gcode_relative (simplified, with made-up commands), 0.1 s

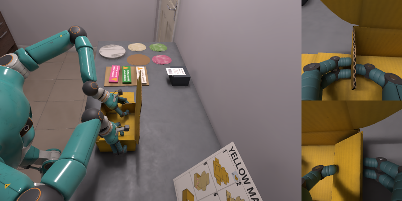R 540 -140 843, 43 9 -90, -10 -98 -15, 45, tips 0 -35 128, 12 27 130, -12 27 130. L 597 61 819, 74 -14 -66, -18 -98 0, 0, tips 0 9 128, 12 -7 130, -12 -7 128. Base. Camera 495 -588 1537, 23 68 -69, 97 -25 8

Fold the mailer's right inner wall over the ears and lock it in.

T1 G91 G1 X0.0 Y0.0 Z0.0 A0.0 B0.0 C0.0 S44.9
T2 G91 G1 X2.4 Y0.1 Z1.0 A0.0 B-0.8 C0.4 S0.0
T2 M100 (thumb) 0.0 0.9 0.8
T2 M100 (index) 0.0 0.4 1.3
T2 M100 (middle) 0.0 -1.3 1.0
